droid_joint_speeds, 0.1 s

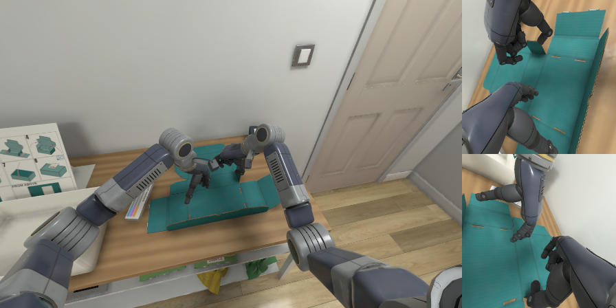R joints 1 43 -11 71 37 -84 -43, 589 -49 114, 3 5 -100, 52 85 6, 29, tips 16 17 107, 16 77 108, 6 44 74, -10 40 66, -22 39 60. L joints 21 61 -68 78 52 -89 16, 513 69 100, -34 20 -92, -78 48 40, 96, tips 15 13 123, 21 -106 124, 4 -106 125, -13 -107 122, -28 -104 102. Torso joints 592. Base. Camera 117 -8 658, 72 -7 -69, -10 -99 0

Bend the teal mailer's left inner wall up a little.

[0.00, 0.00, 0.00, 0.00, 0.00, 0.00, 0.00, 0.70, 0.000, 0.000, 0.000, 0.000, 0.000, 0.000, 0.000, 0.000, 0.000, 0.000, 0.000, 0.000, 0.000, 0.000, 0.000, 0.11, -0.04, -0.02, 0.14, -0.05, 0.01, 0.00, 0.00, 0.000, 0.000, 0.000, 0.000, 0.000, 0.000, 0.000, 0.000, 0.000, 0.000, 0.000, 0.000, 0.000, 0.000, 0.000, 0.000, 0.000, 0.000, 0.00]
